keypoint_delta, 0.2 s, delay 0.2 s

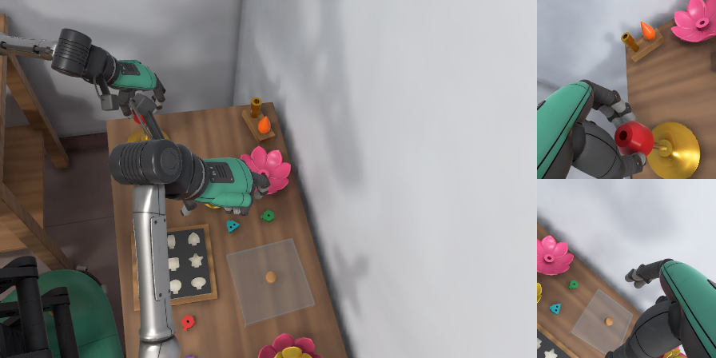R 8 643 306, 0 100 0, 93 0 37, 96, tips 15 -12 123, 24 105 124, 6 106 125, -10 40 66, -21 39 60. L -170 791 579, -5 100 -1, -84 -4 -54, 34, tips 15 -21 124, 24 -70 125, 5 -70 125, -10 -43 56, -22 -42 51. Base. Camera 1741, 11 87 47, 99 -13 0

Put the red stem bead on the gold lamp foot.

R500500500t500500500i500500500m500500500r500500500l500500500 L493515496522503514498498498t502484496i499508498m500506498r499500500l501501500 B500500500
